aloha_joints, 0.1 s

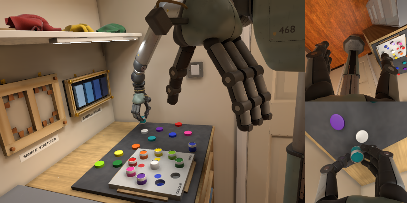R joints 0 102 -81 71 -10 31 83, 114 -796 956, 0 0 -100, 100 6 0, 30, tips 0 -22 145, 23 20 146, 0 26 147, -23 20 146. L joints 125 6 -110 96 -70 33 -90, 485 -24 1264, 0 0 -100, 0 -100 0, 126, tips 0 76 145, 23 -74 147, 0 -74 147, -23 -74 147. Torso joints 921. Base. Camera 724 175 1357, -56 -79 -27, -80 60 -9
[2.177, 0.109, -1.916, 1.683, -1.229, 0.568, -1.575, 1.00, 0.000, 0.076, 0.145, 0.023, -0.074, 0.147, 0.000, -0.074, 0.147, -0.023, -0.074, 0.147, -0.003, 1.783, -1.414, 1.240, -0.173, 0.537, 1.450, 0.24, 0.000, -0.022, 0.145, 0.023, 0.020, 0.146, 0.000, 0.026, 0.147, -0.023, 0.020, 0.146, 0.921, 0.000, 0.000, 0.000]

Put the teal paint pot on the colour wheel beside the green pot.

[2.177, 0.106, -1.916, 1.681, -1.229, 0.569, -1.574, 1.00, 0.000, 0.076, 0.145, 0.023, -0.074, 0.147, 0.000, -0.074, 0.147, -0.023, -0.074, 0.147, -0.014, 1.861, -1.356, 1.452, -0.213, 0.414, 1.366, 0.12, 0.000, -0.020, 0.145, 0.023, 0.021, 0.146, 0.000, 0.020, 0.146, -0.023, 0.022, 0.146, 0.921, 0.000, 0.000, 0.000]
